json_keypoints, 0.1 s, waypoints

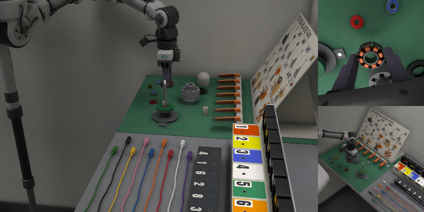R 711 152 898, 0 1 -100, 1 100 1, 44. Base. Camera 909 -1207 1437, -15 90 -42, 99 16 -1
{"arm": {"points": [711.2, 151.6, 1017.6, 711.0, 120.4, 897.3, 711.5, 184.5, 897.8]}, "base": [0.0, 0.0, 0.000]}

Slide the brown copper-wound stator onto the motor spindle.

{"arm": {"points": [717.7, 92.2, 1071.5, 717.3, 65.8, 951.3, 717.3, 120.1, 951.7]}, "base": [-0.6, -0.5, 0.000]}
